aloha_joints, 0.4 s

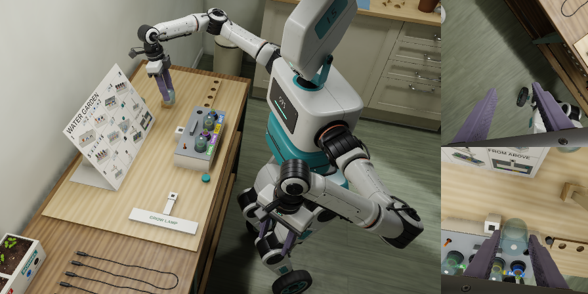R joints 112 52 -106 76 -66 104 -126, 469 -341 201, -22 11 -97, -47 -88 1, 48. L joints 150 78 -120 103 -72 115 -124, 350 442 291, 0 0 -100, 51 -86 0, 60. Torso joints 327. Base. Camera 684 875 1148, -25 -66 -71, -95 29 6
[2.616, 1.364, -2.099, 1.796, -1.255, 2.009, -2.160, 0.47, 1.947, 0.900, -1.843, 1.334, -1.152, 1.810, -2.205, 0.37, 0.327, 0.000, 0.000, 0.000]

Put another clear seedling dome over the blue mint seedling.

[2.617, 1.365, -2.098, 1.797, -1.255, 2.010, -2.159, 0.47, 1.983, 0.989, -1.819, 1.800, -1.165, 1.816, -2.433, 0.35, 0.327, 0.000, 0.000, 0.000]
